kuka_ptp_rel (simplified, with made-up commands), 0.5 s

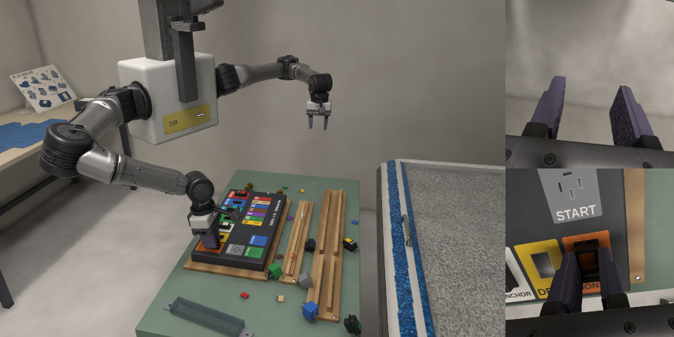R joints 96 49 -122 114 -105 57 40, 473 -233 52, 13 8 -99, 50 -86 0, 20. L joints 116 94 -117 126 -92 91 -27, 339 459 179, -1 0 -100, -86 -51 0, 48. Torso joints 364. Base. Camera 1178 -766 705, -63 64 -44, 72 70 -2

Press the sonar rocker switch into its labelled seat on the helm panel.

R: PTP_REL {A1 -0.17, A2 0.01, A3 -0.23, A4 0.03, A5 -0.10, A6 -0.17, A7 -0.13}
R: GRIP(0.0)
L: PTP_REL {A1 0.04, A2 0.06, A3 0.05, A4 0.07, A5 0.04, A6 0.10, A7 0.02}
